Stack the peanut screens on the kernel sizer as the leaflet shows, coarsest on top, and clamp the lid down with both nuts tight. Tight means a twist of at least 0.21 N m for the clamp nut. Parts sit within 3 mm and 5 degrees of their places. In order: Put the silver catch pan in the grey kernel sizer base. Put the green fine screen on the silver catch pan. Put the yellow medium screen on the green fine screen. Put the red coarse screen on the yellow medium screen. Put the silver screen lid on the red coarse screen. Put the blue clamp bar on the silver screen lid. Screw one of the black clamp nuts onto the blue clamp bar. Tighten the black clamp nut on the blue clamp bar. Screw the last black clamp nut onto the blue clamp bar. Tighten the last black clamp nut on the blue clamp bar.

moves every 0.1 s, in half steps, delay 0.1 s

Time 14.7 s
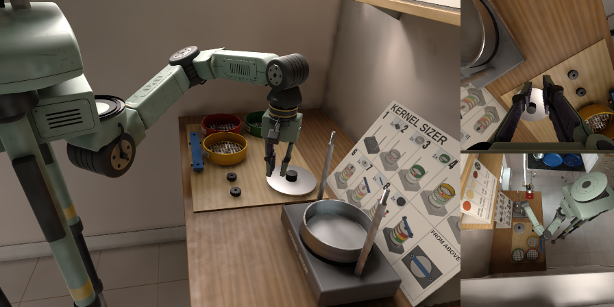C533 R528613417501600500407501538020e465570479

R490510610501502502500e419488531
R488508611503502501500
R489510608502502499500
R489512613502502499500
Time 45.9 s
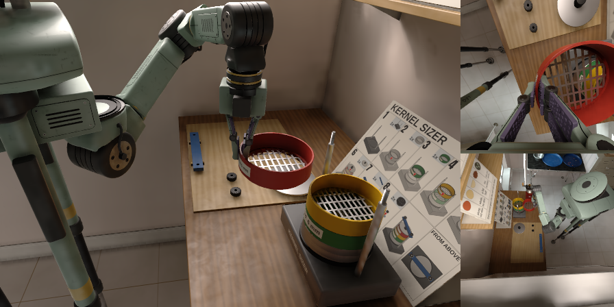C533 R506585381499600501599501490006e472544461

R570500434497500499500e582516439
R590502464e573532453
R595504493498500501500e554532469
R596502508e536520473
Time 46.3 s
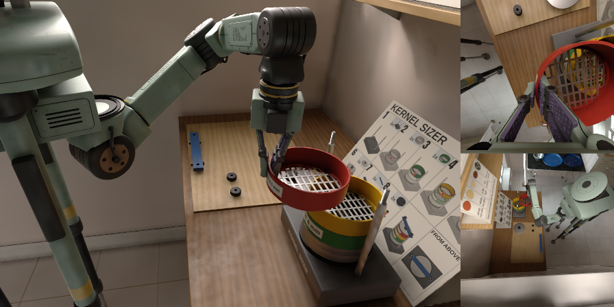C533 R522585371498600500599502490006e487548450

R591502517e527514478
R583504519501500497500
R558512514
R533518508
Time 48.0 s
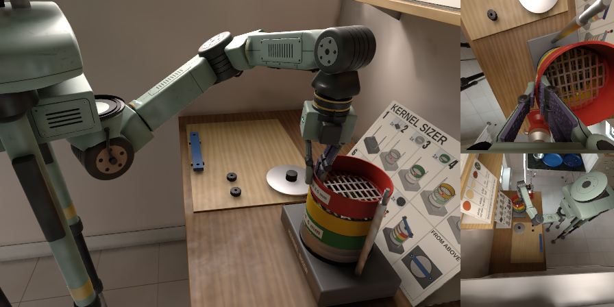C533 R541592374497600501599503490006e493553446

R500510500499500494500
R498510501499500494500
R498510501
R497506499500500496500
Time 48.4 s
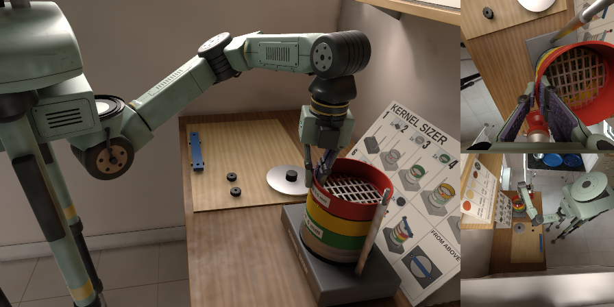C533 R540594374500600501599500490006e493554448

R499504498
hold
hold
R500498500
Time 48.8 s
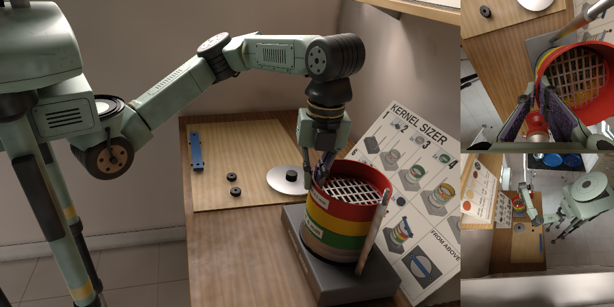C533 R540595374502600500599498490006e492554448

hold
hold
hold
R500500500499500498540
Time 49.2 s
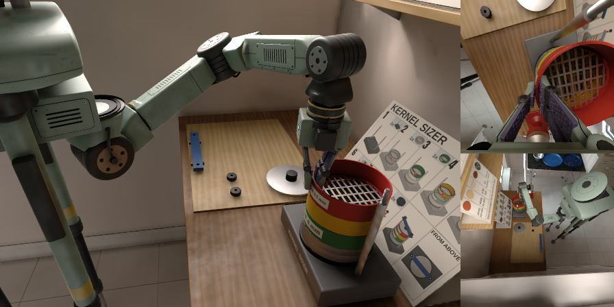C533 R540594374502600501599499490006e492554448

hold
R500500500500500500500
hold
hold
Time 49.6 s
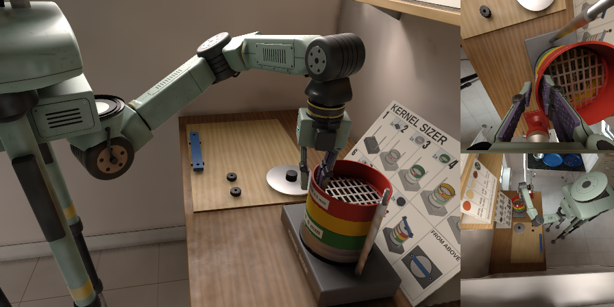C533 R540595374502600500599498490028e492554448

hold
hold
hold
R500494500
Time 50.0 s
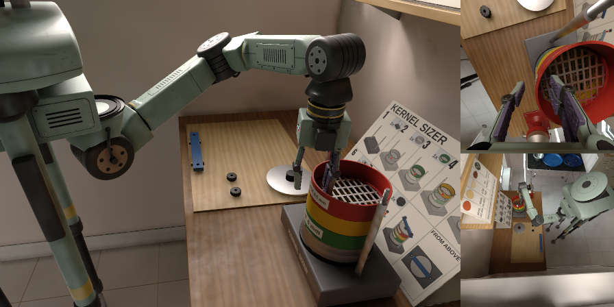C533 R540595374502600501599498490046e492554448

R500478500501500502500
R496456506499500503500
R490436521
R479432544
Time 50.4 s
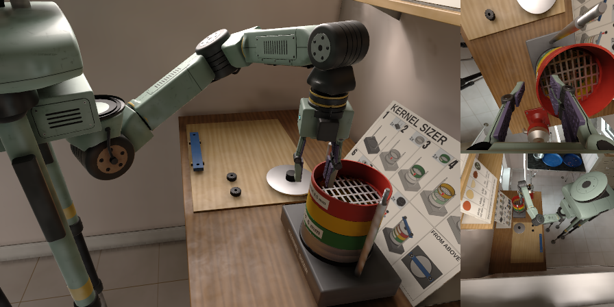C533 R539586376501600500599499490046e490551448

R469446573501500502500
R465472596e449506563
R475502606
R490532601
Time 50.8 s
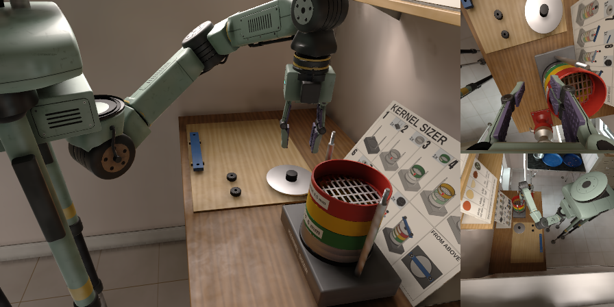C533 R533579394501600500599499490046e480551459

R507560590
R520576580
R526584574e485556541
R527584572
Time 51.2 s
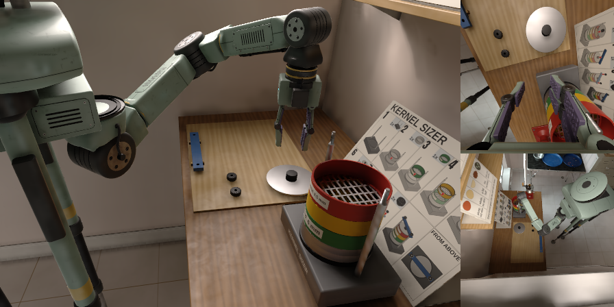C533 R536594411500600500599500490046e474561471

R525586572e470530533
R526586574e465518529
R526582574e475532526
R526580570
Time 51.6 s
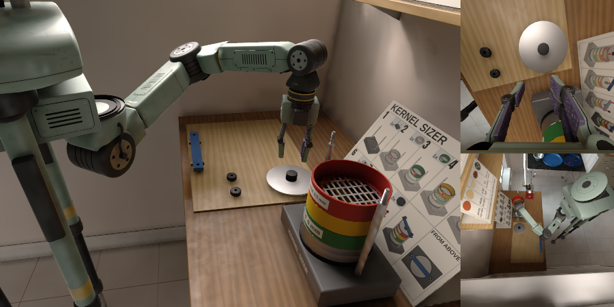C533 R542612427500600500599501490046e469568477

R523576564
R520560553
R514542538
R509528522
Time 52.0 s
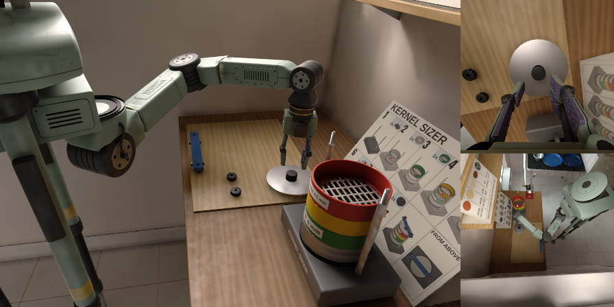C533 R546625438499600500599501490046e467576480

R503512510
hold
R500498500
hold
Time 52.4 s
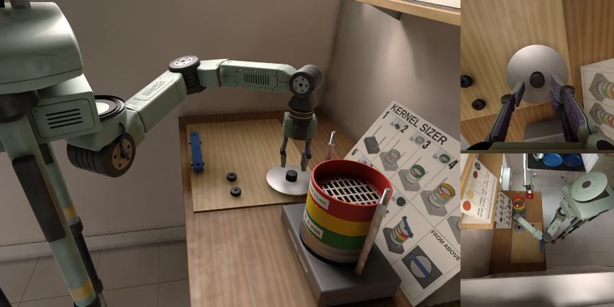C533 R546627440500600501599500490046e466576480

R500504500
R500516500
R500530500
R500540500
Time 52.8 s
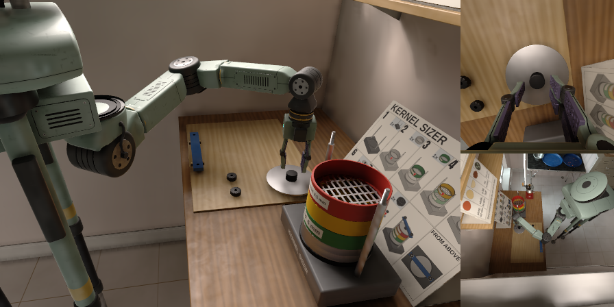C533 R546630440500600500599500490046e466578481

R500542500
R500534500
R500520500
R500510500
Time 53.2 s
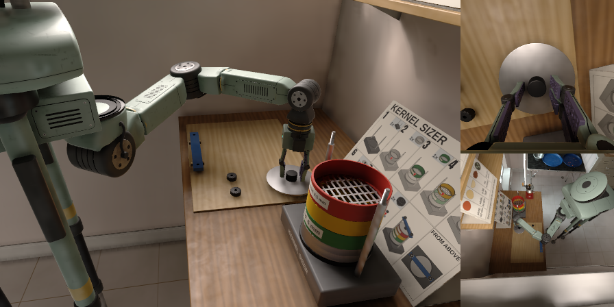C533 R546637440500600501599500490046e466581481

hold
hold
hold
R500498500500502500460
R500498500500502500460
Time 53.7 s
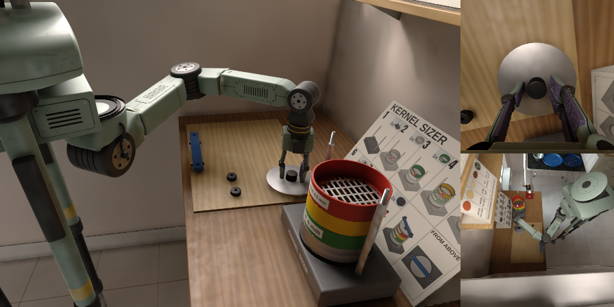C533 R546637440500600501599500489045e466581481

R500500500500500500460
R500500500500500500461
hold
hold
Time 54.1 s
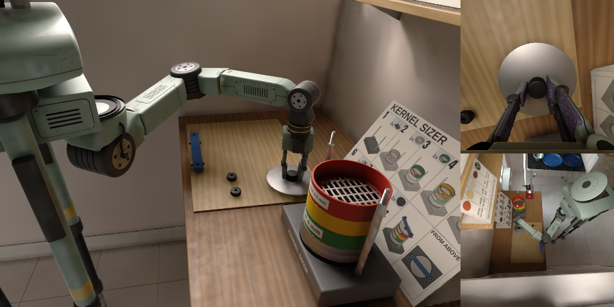C533 R546637440500600501599500489033e466581481

hold
hold
R500494500
R500476500
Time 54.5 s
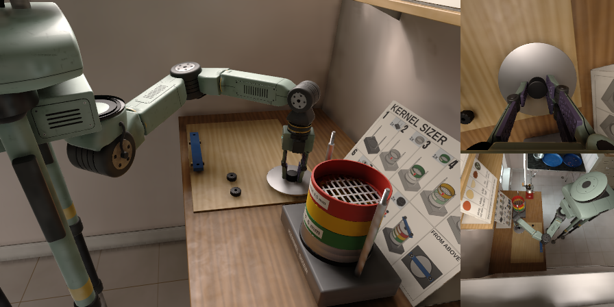C533 R546637440500600501599500489032e466581481

R499450498
R496422496
R489408483
R479400468e499456489
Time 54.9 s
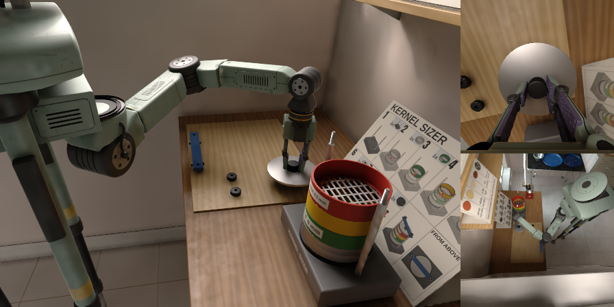C533 R545623438500600500599500489032e466573480

R470406453498502501500
R464412442
R461416435500502500500
R458418434500502500500
